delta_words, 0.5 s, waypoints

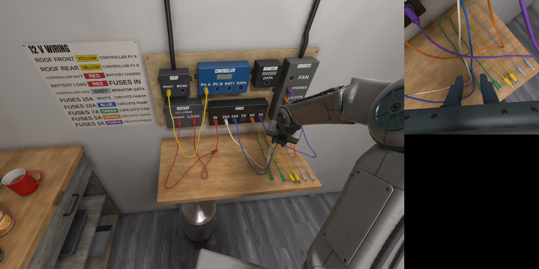R 317 544 536, 17 92 36, 89 2 -46, 29. Base. Head 15 43. Camera 1577, 0 68 73, 100 0 0

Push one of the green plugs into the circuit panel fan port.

R right 18 down 31 near 32 tipnear 8 cw 38 tipleft 8 B500500500
